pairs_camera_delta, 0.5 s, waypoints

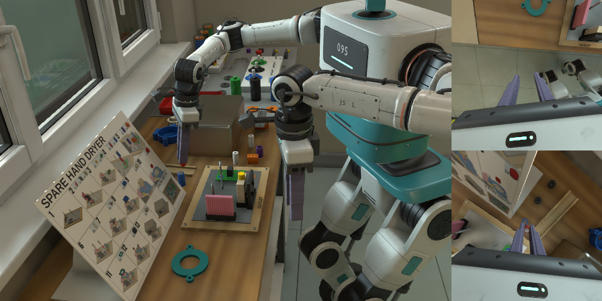R -126 19 1344, -10 89 45, -30 -46 84, 14. L 137 112 925, 8 87 49, -4 -49 87, 40. Base. Camera 764, -8 -86 -50

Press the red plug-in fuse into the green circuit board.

R: position x=+134 y=-17 z=-18 rotation rx=+0.2 ry=-0.2 rz=-0.7 grip=-14 | L: position x=+0 y=+0 z=+0 | base forward=+0 left=+0 turn_left=+0.0
